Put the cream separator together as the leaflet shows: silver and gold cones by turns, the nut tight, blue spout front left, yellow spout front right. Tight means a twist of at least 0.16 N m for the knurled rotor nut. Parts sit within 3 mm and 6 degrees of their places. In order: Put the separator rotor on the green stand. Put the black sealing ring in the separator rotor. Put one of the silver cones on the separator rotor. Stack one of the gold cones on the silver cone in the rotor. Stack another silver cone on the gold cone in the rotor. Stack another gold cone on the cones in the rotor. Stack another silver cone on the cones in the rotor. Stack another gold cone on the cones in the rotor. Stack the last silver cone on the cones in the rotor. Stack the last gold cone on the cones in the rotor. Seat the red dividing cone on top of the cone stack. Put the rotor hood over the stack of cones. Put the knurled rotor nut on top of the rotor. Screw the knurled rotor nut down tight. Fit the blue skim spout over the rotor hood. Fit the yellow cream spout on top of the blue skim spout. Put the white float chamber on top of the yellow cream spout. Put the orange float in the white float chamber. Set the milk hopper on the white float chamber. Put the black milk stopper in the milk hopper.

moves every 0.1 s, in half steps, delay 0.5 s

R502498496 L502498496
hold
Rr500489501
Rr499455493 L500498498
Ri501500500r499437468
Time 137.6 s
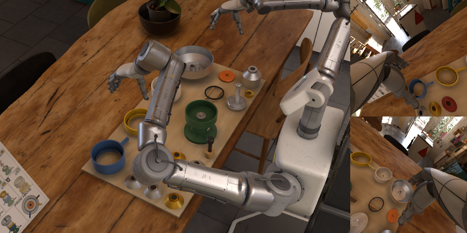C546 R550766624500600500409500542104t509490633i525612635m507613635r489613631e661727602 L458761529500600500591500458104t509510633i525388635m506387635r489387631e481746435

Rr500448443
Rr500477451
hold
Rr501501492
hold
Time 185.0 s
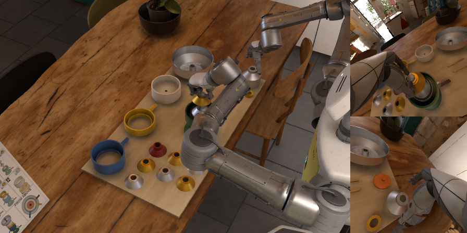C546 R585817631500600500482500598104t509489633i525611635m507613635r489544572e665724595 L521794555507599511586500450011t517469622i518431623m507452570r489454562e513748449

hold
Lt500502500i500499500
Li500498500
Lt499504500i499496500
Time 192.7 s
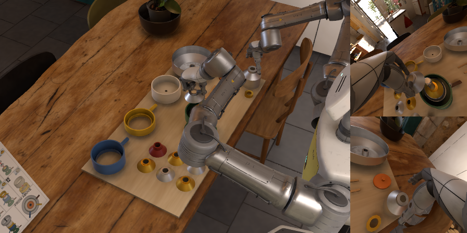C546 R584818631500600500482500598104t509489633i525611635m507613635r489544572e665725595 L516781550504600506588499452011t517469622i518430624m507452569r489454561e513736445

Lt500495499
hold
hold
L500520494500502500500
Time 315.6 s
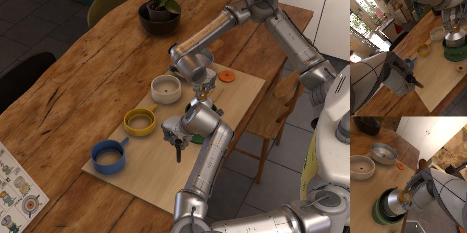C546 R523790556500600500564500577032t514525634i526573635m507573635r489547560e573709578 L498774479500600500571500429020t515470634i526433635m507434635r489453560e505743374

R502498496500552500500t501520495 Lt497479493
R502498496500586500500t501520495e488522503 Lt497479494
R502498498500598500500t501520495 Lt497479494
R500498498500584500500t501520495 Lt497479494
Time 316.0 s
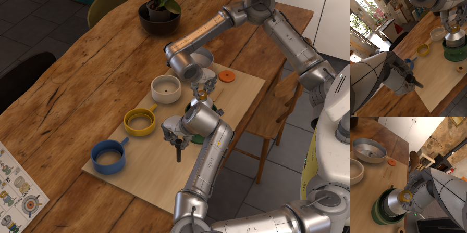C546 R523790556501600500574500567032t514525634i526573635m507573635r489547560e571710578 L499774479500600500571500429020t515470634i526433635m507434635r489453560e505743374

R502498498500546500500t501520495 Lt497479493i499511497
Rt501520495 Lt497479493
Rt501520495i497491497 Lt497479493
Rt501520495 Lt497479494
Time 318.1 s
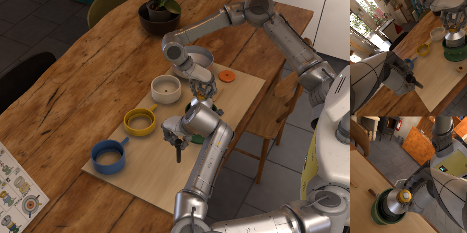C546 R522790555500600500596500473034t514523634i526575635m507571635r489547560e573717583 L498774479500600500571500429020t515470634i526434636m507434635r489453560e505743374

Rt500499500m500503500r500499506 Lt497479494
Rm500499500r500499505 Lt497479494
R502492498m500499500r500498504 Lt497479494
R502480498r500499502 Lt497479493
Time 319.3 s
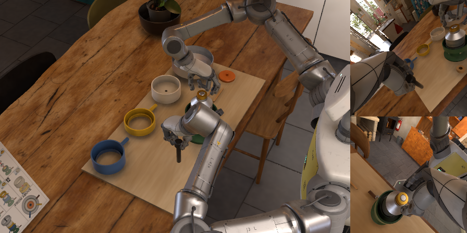C546 R523783555500600500597500474063t512512634i525591635m507591635r489543571e574714583 L498774479500600500571500429020t515470634i526434636m507434635r489453560e505743374

R504496498502388500500i500505499 Lt497479493
R502498500502388500500e534476508 Lt497479493
R500498502502388500500t500499500i500501500 Lt497479493
R500498500500390500500 Lt497479493
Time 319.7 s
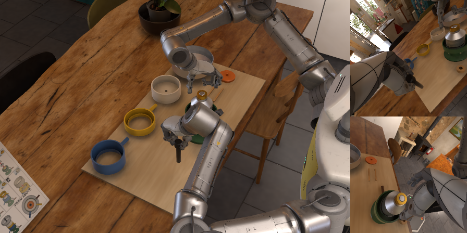C546 R522782555500600499592501540091t510497634i525605635m507605635r489543571e572710578 L498774479500600500571500429020t515470634i526434636m507434635r489453560e505743374

R494498496500404500500e553498530 Lt497479494
R478502489500438502500 Lt497479494
R455506478500466502500e476514495 Lt497479494
R426512465500472500500 Lt497479493
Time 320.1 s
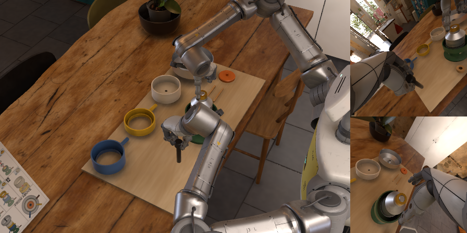C546 R522782555500600500533500594104t509490633i525612635m507613635r489543571e578703577 L498774479500600500571500429020t515470634i526434636m507434635r489453560e505743374

R408518458500470500500 Lt497479493
R404518456500466502500 Lt497479493
R402518456500464504500 Lt497479493
R404518456500466504500 Lt497479494
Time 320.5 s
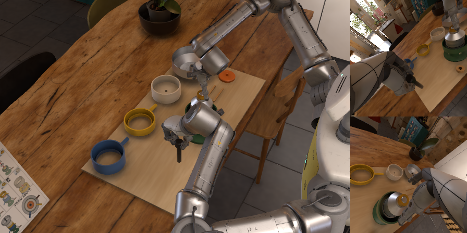C546 R519782554501600500476500597104t509490633i525612635m507613635r489543571e587701582 L499773479500600500571500429020t515470634i526434636m507434635r489453560e505743374

R402518456500466504500 Lt497479494
R400518453498464502500 Lt497479494
R400518455498464502500e442534461 Lt497479493
R402518456500464504500 Lt497479493
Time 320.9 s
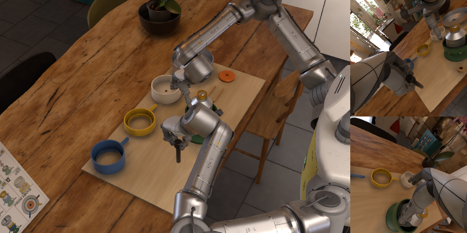C546 R500786545502600500455500589104t509490633i525612635m507613635r489543571e575705577 L498774479500600500571500429020t515470634i526434636m507434635r489453560e505743374

R402518456500464504500 Lt497479493
R402518456498464504500 Lt497479493
R400520457498464504500 Lt497479493
R402524458498464504500 Lt497479494
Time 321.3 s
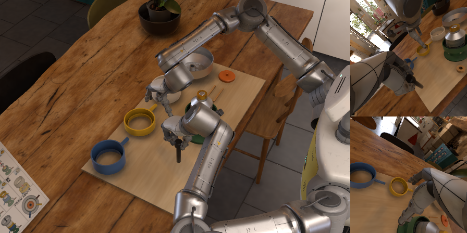C546 R478790536502600500434501575104t509490633i525612635m507613635r489543571e562711569 L498774479500600500571500429020t515470634i526434636m507434635r489453560e505743374

R406534460500464504500 Lt497479494
R418550462500466506500 Lt497479494
R429568469500466506500 Lt497479493
R445584477498470504500 Lt497479493
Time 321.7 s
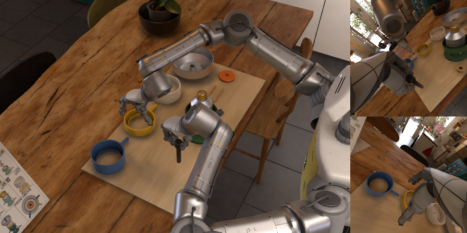C546 R457794526502600500416502555104t509490633i525612635m507613635r489543571e550719560 L498774479500600500571500429020t515470634i526434636m507434635r489453560e505743374

R461588484498474504500 Lt497479493
R476576489498480504500 Lt497479493
R488552493500488504500 Lt497479494
R498526498 Lt497479494
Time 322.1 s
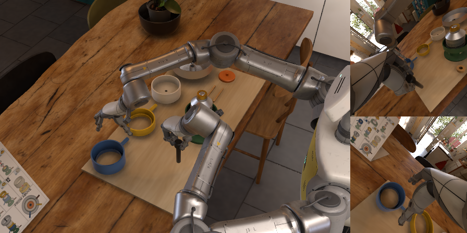C546 R438803517502600501405502532104t509490633i525612635m507613635r489543571e540734549 L498774479500600500571500429020t515470634i526434636m507434635r489453560e505743374

Lt497479494
Lt497479493
R502498500 Lt497479493
Lt497479493
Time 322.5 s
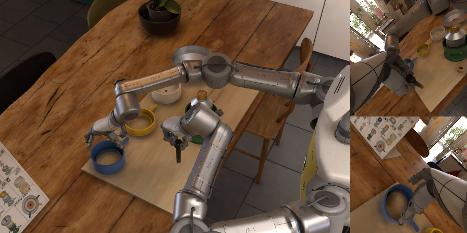C546 R430820514502600500401502515104t509490633i525612635m507613635r489543571e535751542 L498774479500600500571500429020t515470634i526434636m507434635r489453560e505743374

Lt497479493
Lt497479494
Lt497479494
R506496502 Lt497479494
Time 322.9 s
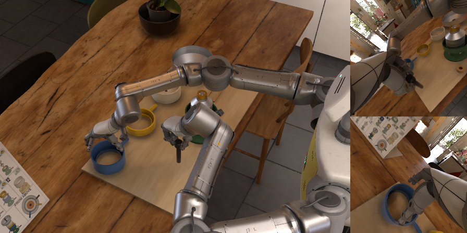C546 R429822513501600500401501514104t509490633i525612635m507613635r489543571e534754541 L498774479500600500571500429020t515470634i526434636m507434635r489453560e505743374

Lt497479493
Lt497479493
Lt497479493
Lt497479493
Lt497479494
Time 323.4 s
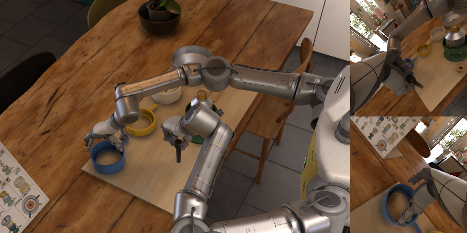C546 R429822513500600500401500514104t509490633i525612635m507613635r489543571e534754541 L498774479500600500571500429020t515470634i526434636m507434635r489453560e505743374

Rt500497499i500504499m500501500r500500501 Lt497479494
Rt499489495i500514493m500508496r499501512 Lt497479494
Rt498479489i500522486m500516490r498518537 Lt497479493
Rt498477486i499525480m500523483r497563547 Lt497479493
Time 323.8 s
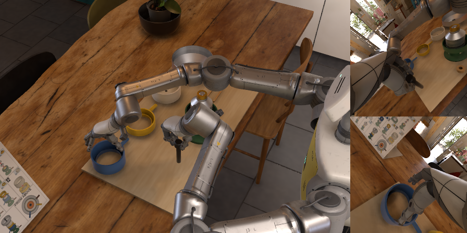C546 R429822514500600500401500514104t509490633i525612635m507613635r489543571e534754542 L498774479500600500571500429020t515470634i526434636m507434635r489453560e505743374

Rt498482486m500521482r500588526 Lt497479493
Ri500510489r502578497 Lt497479493
Rt498482488m500506494r502540486 Lt497479494
Rt498479488r501514491 Lt497479494
Rr500504497 Lt497479494
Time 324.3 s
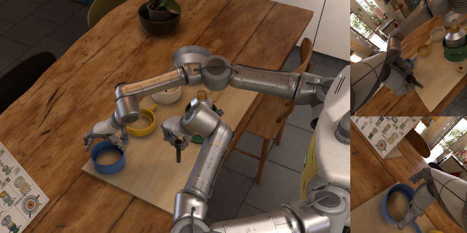C546 R429822514500600500401500514104t507479628i525625630m507621631r488545588e534754542 L498774479500600500571500429020t515470634i526434636m507434635r489453560e505743374

Lt497479493
Lt497479493
R504498500 Lt497479493
R504514502 Lt497479493
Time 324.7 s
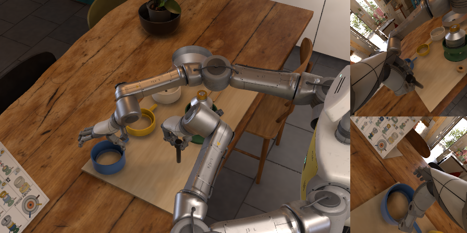C546 R429822514500600500401500514104t508483626i525642612m507642613r489639611e534754542 L498774479500600500571500429020t515470634i526434636m507434635r489453560e505743374

R506534502 Lt497479494
R506544502 Lt497479494
R506540502500498502500 Lt497479494
R506532502 Lt497479493
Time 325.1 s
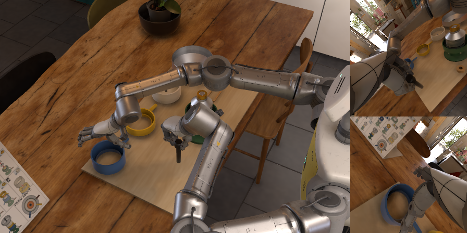C546 R429822514500600500401500514104t506461615i525643612m507643612r489643608e534754542 L498774479500600500571500429020t515470634i526434636m507434635r489453560e505743374

R506526502 Lt497479493
R504516500 Lt497479493
Lt497479493
Lt497479494
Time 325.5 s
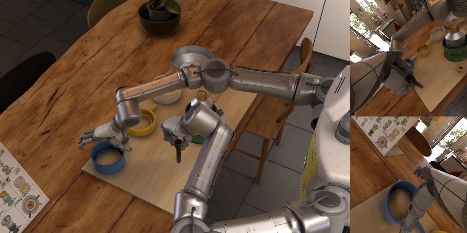C546 R430828514501600500401501514104t506461615i525643612m507643612r489643608e534757541 L498774479500600500571500429020t515470634i526434636m507434635r489453560e505743374

Ri500498501m500499501r500499501 Lt497479494
Rt500504503i500495505m500496505r500496505 Lt497479494
Rt501507506i500492508m500492508r500492508 Lt497479493
Rt501509509i500490509m500490509r500490509 Lt497479493
